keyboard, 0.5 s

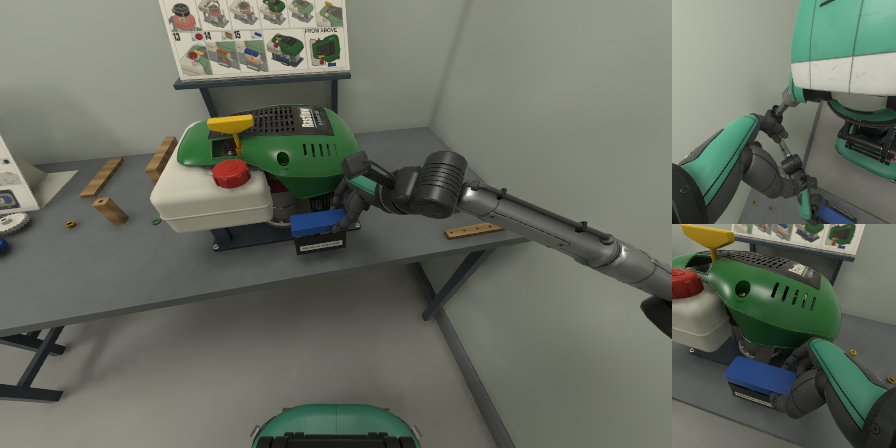R -1 327 310, -49 87 -2, -15 -6 99, 22, tips 16 21 124, 15 69 125, 7 45 63, -10 43 56, -22 41 51. L 5 -58 169, 0 100 0, -84 0 55, 66, tips 15 -6 125, 24 -87 126, 7 -87 126, -10 -41 66, -21 -39 60. Base. Head 0 35. Camera 448, 0 75 66, 100 0 0

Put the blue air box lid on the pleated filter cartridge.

R> f8 x15
